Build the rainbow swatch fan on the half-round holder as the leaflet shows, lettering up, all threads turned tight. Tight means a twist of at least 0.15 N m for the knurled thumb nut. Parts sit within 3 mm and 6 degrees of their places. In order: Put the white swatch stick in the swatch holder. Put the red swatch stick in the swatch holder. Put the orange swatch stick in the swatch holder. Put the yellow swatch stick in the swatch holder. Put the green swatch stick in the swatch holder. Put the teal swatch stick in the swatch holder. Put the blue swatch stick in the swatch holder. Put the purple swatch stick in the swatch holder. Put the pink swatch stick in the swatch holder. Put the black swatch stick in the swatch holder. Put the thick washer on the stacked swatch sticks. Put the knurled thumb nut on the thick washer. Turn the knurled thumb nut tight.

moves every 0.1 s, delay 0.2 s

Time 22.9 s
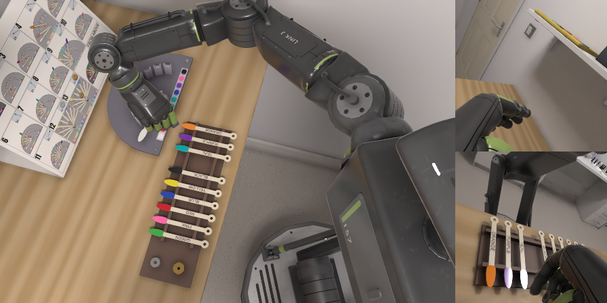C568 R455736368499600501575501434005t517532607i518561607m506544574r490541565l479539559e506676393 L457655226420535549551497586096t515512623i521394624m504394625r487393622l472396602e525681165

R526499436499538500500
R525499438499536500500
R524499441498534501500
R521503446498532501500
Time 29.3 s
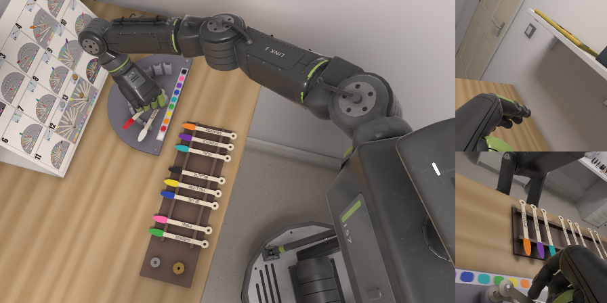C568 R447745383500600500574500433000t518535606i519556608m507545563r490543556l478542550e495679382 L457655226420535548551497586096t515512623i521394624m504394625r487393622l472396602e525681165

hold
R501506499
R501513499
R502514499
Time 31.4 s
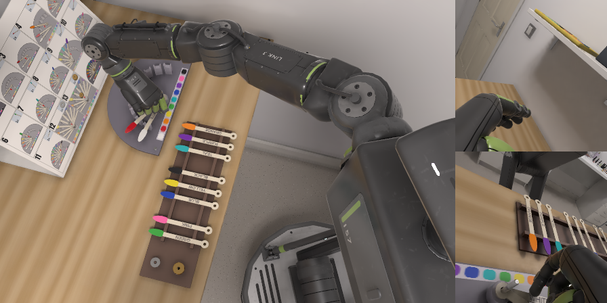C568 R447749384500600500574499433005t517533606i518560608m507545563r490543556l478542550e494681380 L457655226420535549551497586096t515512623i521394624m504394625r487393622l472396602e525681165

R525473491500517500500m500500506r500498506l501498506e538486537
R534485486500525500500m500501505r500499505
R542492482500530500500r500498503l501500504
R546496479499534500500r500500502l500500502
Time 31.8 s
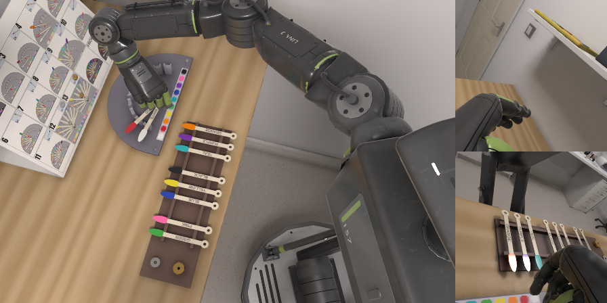C568 R452736381499600500565501424005t517533606i518561608m507543571r490541561l478540555e506676393 L457655226420535549551497586096t515512623i521394624m504394625r487393622l472396602e525681165

R549497478498536500500
R550498477498537500500r500500501l500500501
R547502479499535500500e540442507
R542510482499532500500
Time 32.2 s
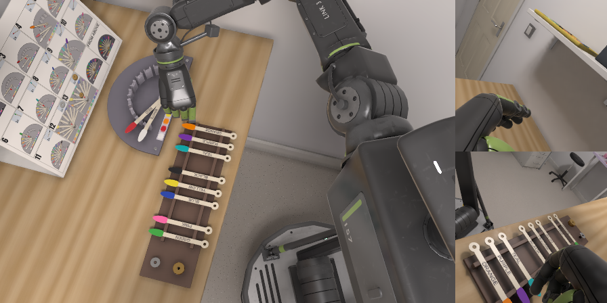C568 R473735373500600501516501401005t517533606i518562608m507544574r490540565l478539559e530660408 L457655226420535549551497586096t515512623i521394624m504394625r487393622l472396602e525681165

R530519487499524500500
R517527494500513500500
R506528498
R502523499
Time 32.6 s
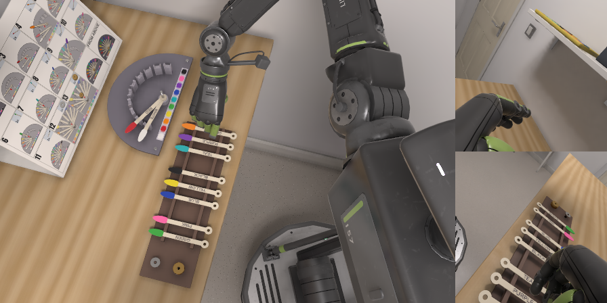C568 R489741366501600500475500403005t517533606i518562608m507544574r490540566l479539560e542642409 L457655226420535549551497586096t515512623i521394624m504394625r487393622l472396602e525681165

R501514499
R502505499
R502500499
hold
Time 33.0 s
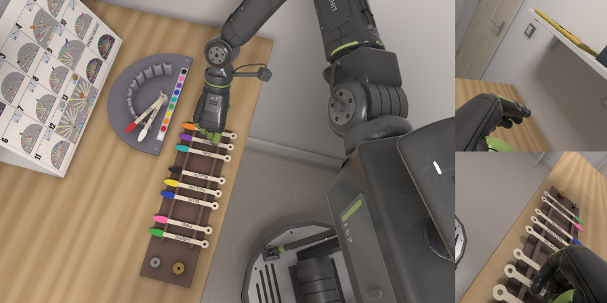C568 R489750366500600500474500403005t517533606i518562608m507544574r490540566l479539560e540647410 L456655226420535548551497586096t515512623i521394624m504394625r487393622l472396602e525681165

hold
hold
hold
R500499499
hold
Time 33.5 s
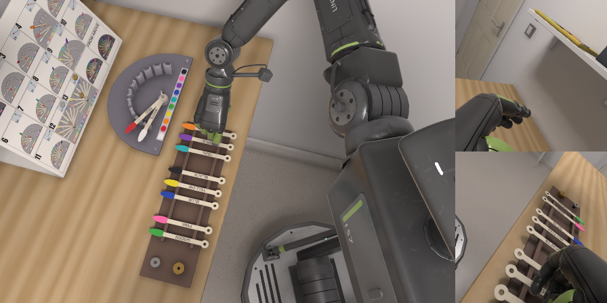C568 R489750366500600500474500403005t517533606i518562608m507544574r490540566l479539560e540647410 L457655226420535548551497586096t515512623i521394624m504394625r487393622l472396602e525681165

hold
hold
R501504500500501500500
R501509500
R501510499
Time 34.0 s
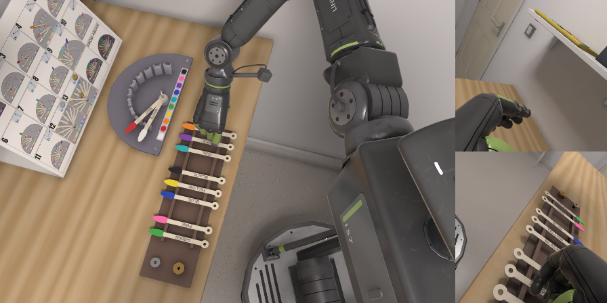C568 R489750366500600500474500403005t517533606i518562608m507544574r490540566l479539560e539648410 L457655226420535549551497586096t515512623i521394624m504394625r487393622l472396602e525681165

R501508499t500505500i500495500
R502504499
hold
Ri500496501
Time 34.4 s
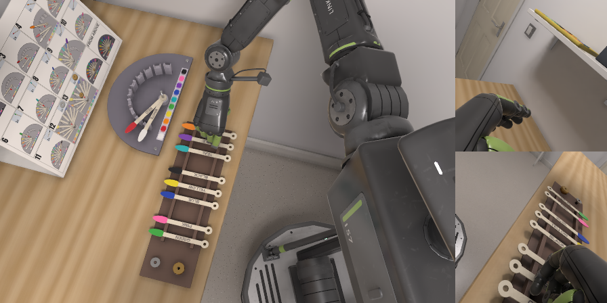C568 R489754366500600500473500404004t518533606i518560607m507544574r490540566l479539560e538651410 L457655226420535548551497586096t515512623i521394624m504394625r487393622l472396602e525681165

Rt500498499i500499500
Rt501501498i501496498m500500498r500501498l500500498
Rt501505496i501495497m500500497r500500497l501500497
Ri501495497m500500497
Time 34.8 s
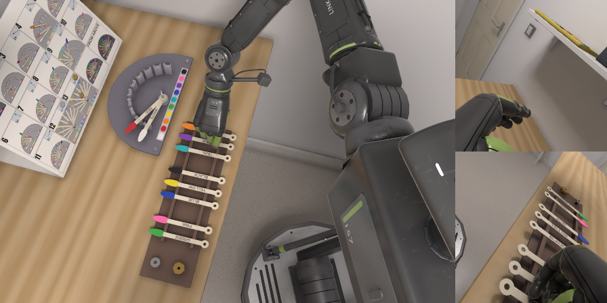C568 R489754365500600500473500404000t517536607i518557608m507544574r490540566l479539560e538651410 L457655226420535549551497586096t515512623i521394624m504394625r487393622l472396602e525681165

R502499501t500507497i501494498m500500497r500500497l501501497
R502489501m500500497r500500497
R501477500m500500497l500500498
R498465500500499500500t501508496i501493496m500500497r500500497l500500498
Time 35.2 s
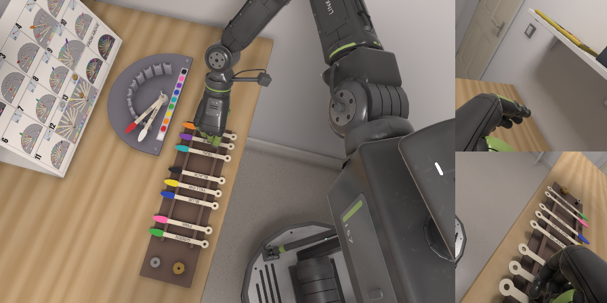C568 R489754365500600500473500404000t518535606i519556607m507544571r490540563l479539557e538651410 L457655226420535548551497586096t515512623i521394624m504394625r487393622l472396602e525681165

R493460502500497500500m500500497l500500498
R478466508500489500500
R461476515500480500500m500500497r500501498l500501498
R447488521500475500500
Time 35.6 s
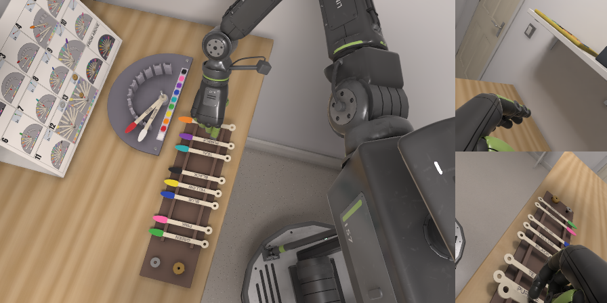C568 R488741366500600500475500403000t517535606i519556607m507544567r490540559l479540554e542643410 L457655226420535549551497586096t515512623i521394624m504394625r487393622l472396602e525681165

R442496524500473500500
R446500522500474500500m500501498r499501499l500501499
R451501519501476500500
R458502515501478500500
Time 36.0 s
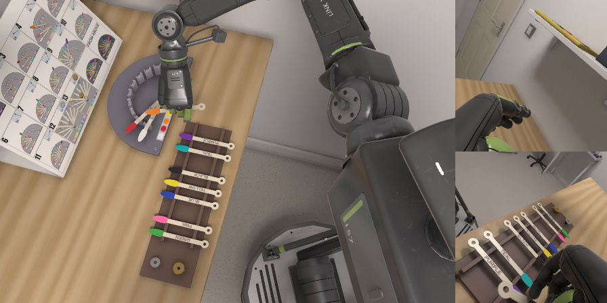C568 R467735375500600500510500400000t517535606i519556607m507544564r490541557l478541552e530661408 L457655226420535548551497586096t515512623i521394624m504394625r487393622l472396602e525681165

R465504512501481500500r500501499
R473508509501486500500
R486513504501492500500
R497513501
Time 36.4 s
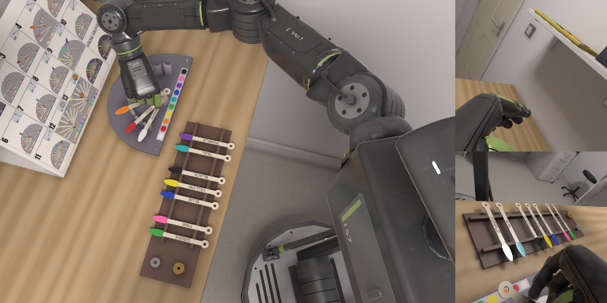C568 R448736382500600499541499409000t517535606i519556607m507545562r490542557l478542551e506677393 L457655226420535548551497586096t515512623i521394624m504394625r487393622l472396602e525681165

R501507501
hold
R501499499
R501499498501500500500
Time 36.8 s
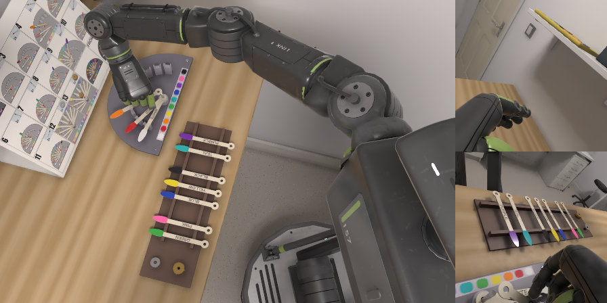C568 R444741384500600499547499412000t517535606i519556607m507545562r490542556l478542551e499679386 L457655226420535548551497586096t515512623i521394624m504394625r487393622l472396602e525681165

hold
hold
hold
hold
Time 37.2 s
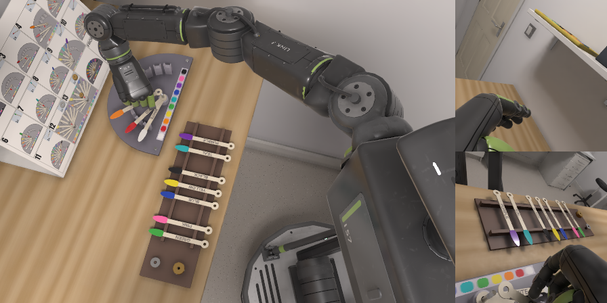C568 R444741383500600500547500412000t517535606i519556607m507545562r490542556l478542551e499679386 L457655226420535549551497586096t515512623i521394624m504394625r487393622l472396602e525681165

hold
R502498499
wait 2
R502500502500501500500
R503502504500502500500
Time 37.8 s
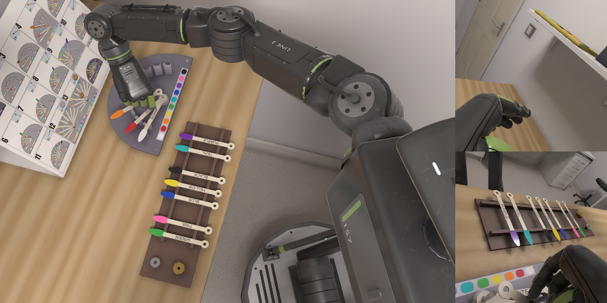C568 R444741383500600500547500412000t517535606i519556607m507545562r490542556l478542551e499679386 L457655226420535549551497586096t515512623i521394624m504394625r487393622l472396602e525681165

R504503504
R504502504500502500500
R503502502
R502502500
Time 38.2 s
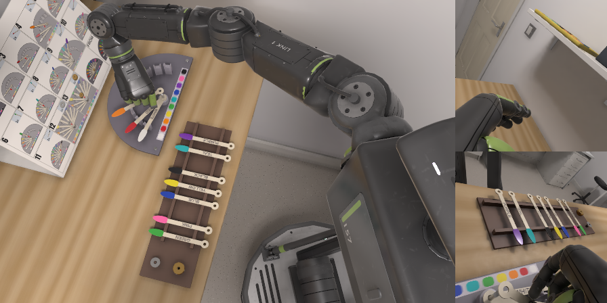C568 R444742385500600500545500411000t517535606i519556607m507545562r490542556l478542551e499679386 L457655226420535548551497586096t515512623i521394624m504394625r487393622l472396602e525681165

R501503498
R501503498
hold
hold
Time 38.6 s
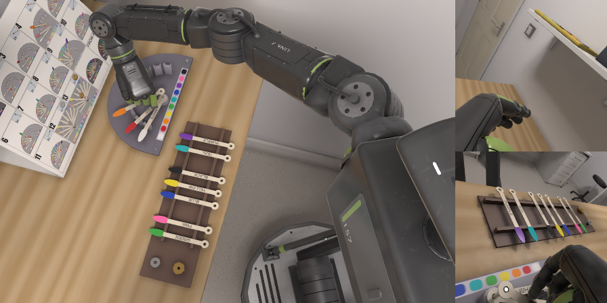C568 R445744386500600500544499410000t517535606i519556607m507545562r490542556l478542551e499680386 L457655226420535549551497586096t515512623i521394624m504394625r487393622l472396602e525681165

hold
R502506500
R502513500
R501513499
R501510498
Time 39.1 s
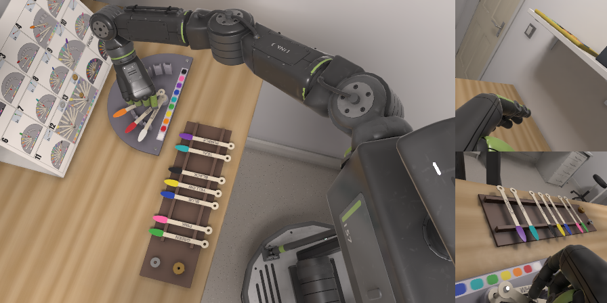C568 R445746386500600500544500410000t517535606i519556607m507545562r490542556l478542551e498680385 L457655226420535548551497586096t515512623i521394624m504394625r487393622l472396602e525681165

R501505498
R502501499
hold
hold
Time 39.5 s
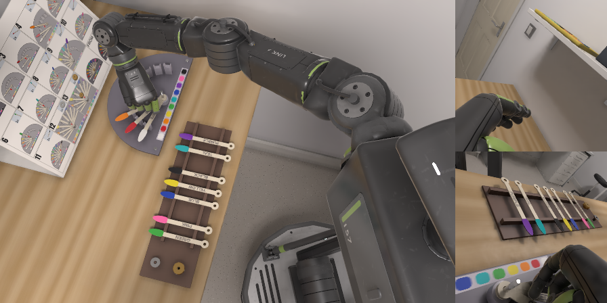C568 R445751386501600500544499410000t517535606i519556607m507545562r490542556l478542551e496682382 L457655226420535548551497586096t515512623i521394624m504394625r487393622l472396602e525681165

Rt501507497i501494497
Rt500503499i500498499
Rt500499500i500501500
Rt500496501i500503500
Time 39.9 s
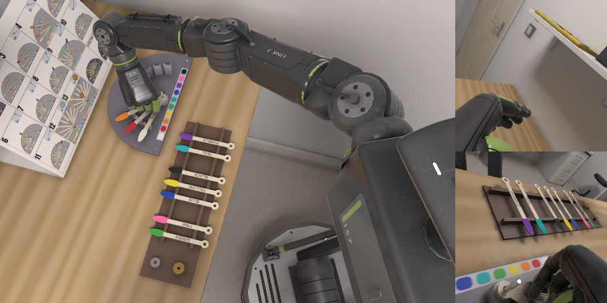C568 R445751386500600500544500410000t517535606i519556607m507545562r490542556l478542551e496682382 L457655226420535548551497586096t515512623i521394624m504394625r487393622l472396602e525681165

hold
Rt500498500
hold
R501498499i499501500
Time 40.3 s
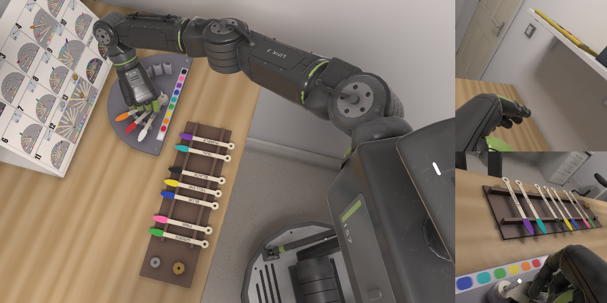C568 R445751386500600500544500410004t517533607i519558607m507545562r490542556l478542551e496682382 L457655226420535548551497586096t515512623i521394624m504394625r487393622l472396602e525681165

R501497499
R501489499i499502500m500500501r500500501l500500501
R502478499m500499505r500500503l501498503
R504468494500502501500i500501500m500499506r500499503l501498505
R508463487500504501500m500500506r500498507l500499503e524485528
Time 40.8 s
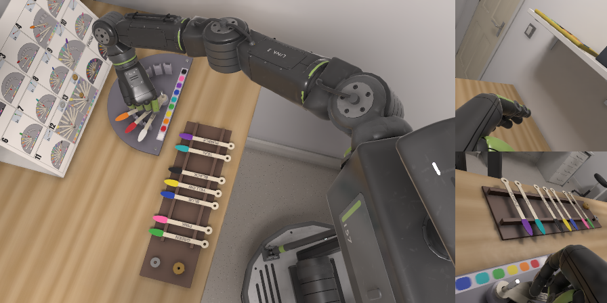C568 R445749386501600500544500410005t517533606i518560607m507545562r490542556l478542551e497682383 L457655226420535549551497586096t515512623i521394624m504394625r487393622l472396602e525681165

R515471477500508500500m499500506l500499502e530486529
R522484466500512500500m499500505r500500504l500500502
R526493459500515500500m500499504r500500502
R529496451499517500500m500500502r500500502
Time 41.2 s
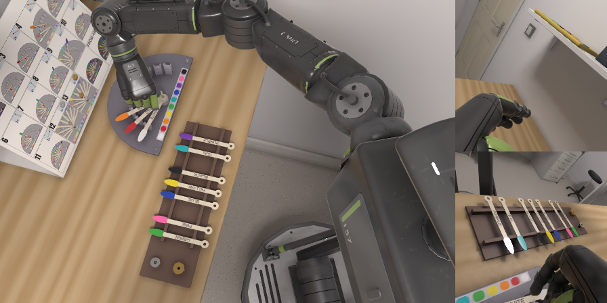C568 R448736381500600501538501408005t517533606i518561607m507544570r490540563l478540555e507676394 L457655226420535549551497586096t515512623i521394624m504394625r487393622l472396602e525681165

R532498446498519500500l500500502
R534498444499520500500m500500501
R534498444499520500500
R534499445499520501500l501500501
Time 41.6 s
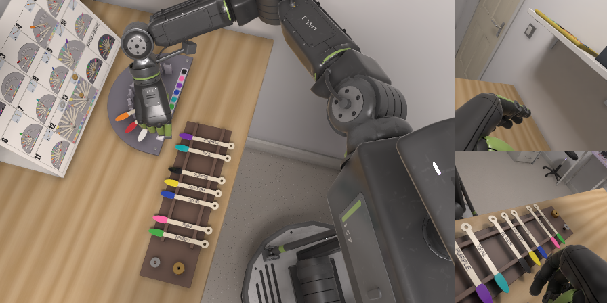C568 R460735361500600501515501401005t517533606i518561607m506543574r490540565l478540557e522670404 L457655226420535549551497586096t515512623i521394624m504394625r487393622l472396602e525681165

R532503448499520501500
R528509454499517500500
R521517463498513500500
R513525479498507501500
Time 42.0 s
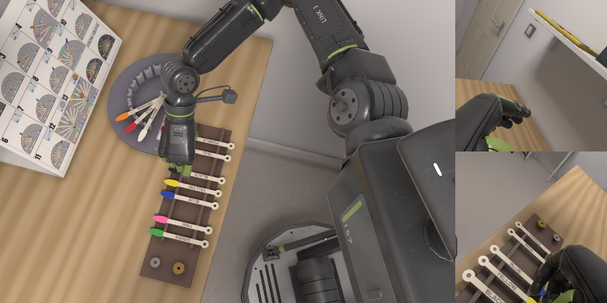C568 R474735338500600502485502401005t517533606i518561607m506543574r490540566l479540559e529663407 L457655226420535549551497586096t515512623i521394624m504394625r487393622l472396602e525681165

R506527492
R502523498
R501516499500500500500
R501507500
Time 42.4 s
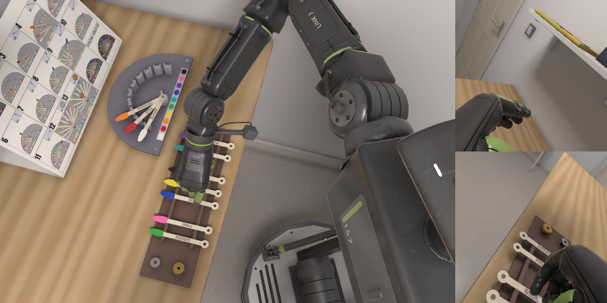C568 R480744328500600500474500404005t517533606i518561607m506543574r490540566l479540559e528669406 L457655226420535549551497586096t515512623i521394624m504394625r487393622l472396602e525681165

hold
hold
R500504500
R500509500
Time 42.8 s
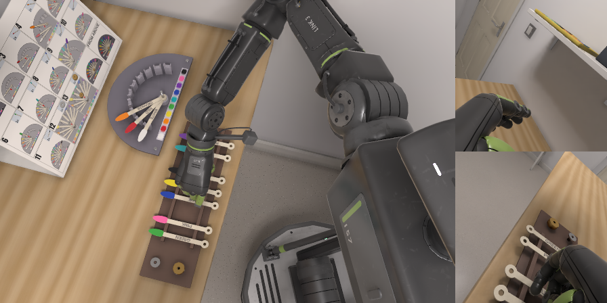C568 R480750328500600500474500404005t517533606i518561607m506543574r490540566l479540559e527671405 L457655226420535549551497586096t515512623i521394624m504394625r487393622l472396602e525681165

R500510499500501500500
R501508499t500505500i500496500
hold
R501501500i500496501
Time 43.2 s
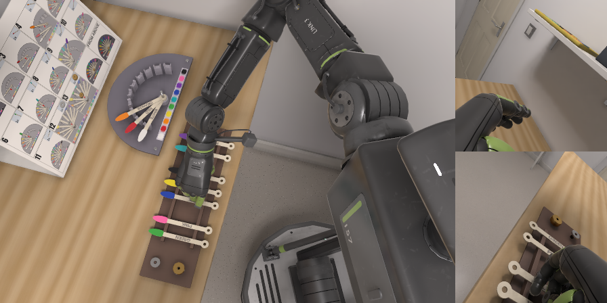C568 R480753328500600500473500404005t517533606i518561607m506543574r490540566l479540559e527673405 L457655226420535549551497586096t515512623i521394624m504394625r487393622l472396602e525681165

Ri500496501
Rt500498499i500499500
Rt501502498i501497498m500500498r500500498l500500499
Rt501505496i501495496m500500497r500500497l500500497
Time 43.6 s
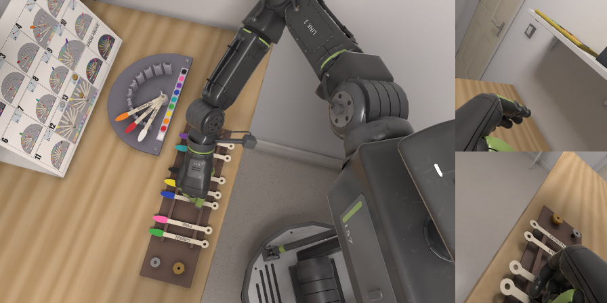C568 R480754328500600499473499404000t517536607i518557608m506543574r490540566l479540559e527674405 L457655226420535549551497586096t515512623i521394624m504394625r487393622l472396602e525681165

Ri501495497m500500497
R502499501t501507497i501493498m500500497r500500497
R502488501m500500497r500500497l501501498
R501475501m500500497l501501498
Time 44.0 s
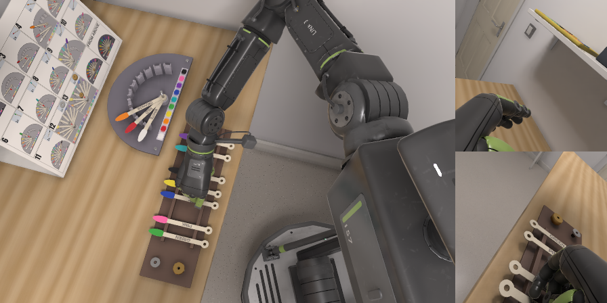C568 R480754328500600499473499404000t517535606i519557606m506543572r490540563l479540557e527674405 L457655226420535548551497586096t515512623i521394624m504394625r487393622l472396602e525681165

R498463503500499500500t501509496i501493496m500500497r500500497l501501498
R494459508500498500500m500500497l500500498
R485467524501494500500m500500497r500501497l500500498
R475479541500491500500
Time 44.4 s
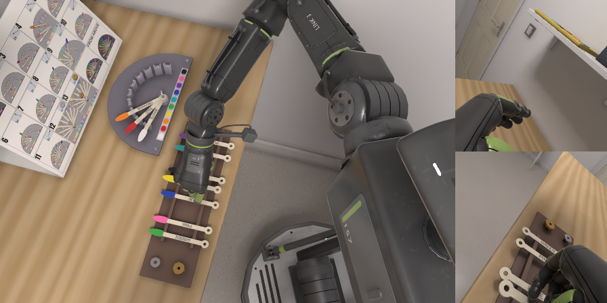C568 R480745329500600500473500404000t517535606i519556608m507543568r490540560l479541554e528669406 L457655226420535548551497586096t515512623i521394624m504394625r487393622l472396602e525681165

R468489552500489500500m500501497r500501498l500501498
R465496555500488500500
R464499556500487500500e484515493
R465500556500487500500m500501499r499501499
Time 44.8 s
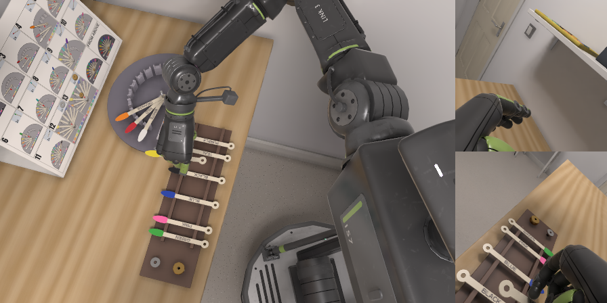C568 R469735344500600500485500401000t517535607i519556608m507544565r490541558l479541552e529663408 L457655226420535549551497586096t515512623i521394624m504394625r487393622l472396602e525681165

R466499554501488500500
R468500551501488500500
R472503545501489500500
R477506538502491500500
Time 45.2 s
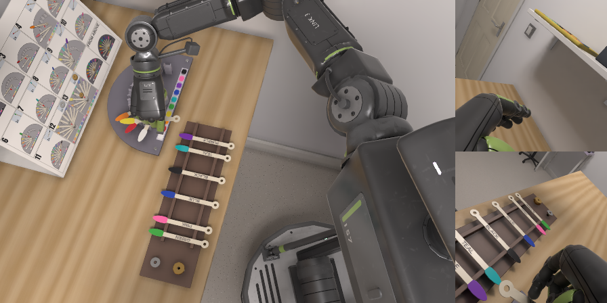C568 R453734369500600499503499400000t517535607i519556608m507545563r490542556l478542551e521671403 L457655226420535548551497586096t515512623i521394624m504394625r487393622l472396602e525681165

R484509526502494499500
R493514512502497499500
R499514503
hold
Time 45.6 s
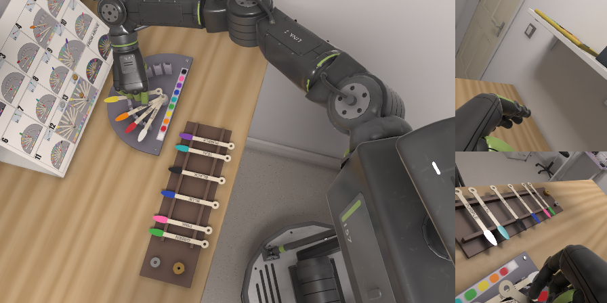C568 R443737385500600498516498401000t517535607i519556608m507545563r490542556l478542551e506677393 L457655226420535548551497586096t515512623i521394624m504394625r487393622l472396602e525681165

hold
hold
hold
R501499499
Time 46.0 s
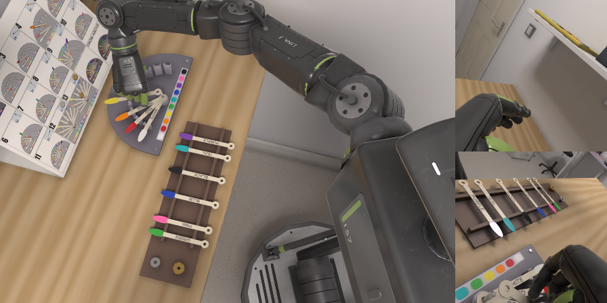C568 R442741386500600500517499401000t517535607i519556608m507545563r490542556l478542551e504679390 L457655226420535548551497586096t515512623i521394624m504394625r487393622l472396602e525681165

R501499499
R501499499
R501499499
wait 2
R504502503
R507505506500499500500
R506504504
